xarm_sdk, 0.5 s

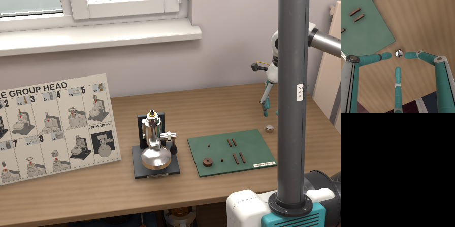R 596 -258 99, 6 0 -100, 42 -91 3, 35, tips 0 -24 199, 20 12 199, -21 12 199. Base. Camera -351 365 928, 76 -20 -61, -27 -96 -2
arm.set_servo_cartesian([596.5, -257.8, 99.4, 178.2, -3.3, 25.1])
arm.set_gripper_position(171)
arm.move_thumb(0.0, -24.2, 199.1)
arm.move_index(20.5, 11.7, 199.0)
arm.move_middle(-21.0, 12.3, 198.8)
base.move(0.0, 0.0, 0.0)

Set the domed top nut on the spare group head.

arm.set_servo_cartesian([596.8, -268.1, 62.6, 179.8, -0.1, 26.3])
arm.set_gripper_position(191)
arm.move_thumb(0.0, -26.3, 199.3)
arm.move_index(22.7, 13.4, 199.3)
arm.move_middle(-22.2, 12.5, 199.2)
base.move(0.1, 0.2, 0.0)
